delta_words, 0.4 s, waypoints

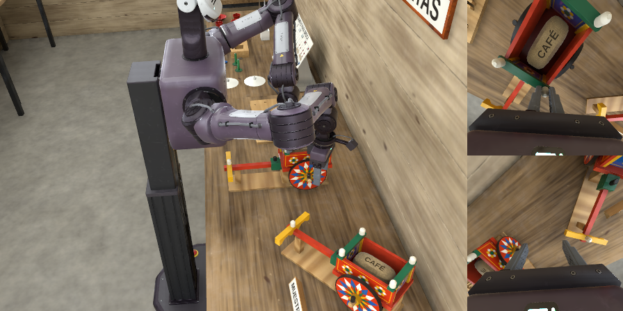R 226 933 1071, 1 100 0, -44 0 -90, 70. L 136 957 1243, 0 100 0, 56 0 -83, 15. Base. Camera 1153, -3 62 78, 100 5 0

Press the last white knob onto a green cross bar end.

R right 0 tipleft 1 L up 1 tipaway 0 open 16 B500500500
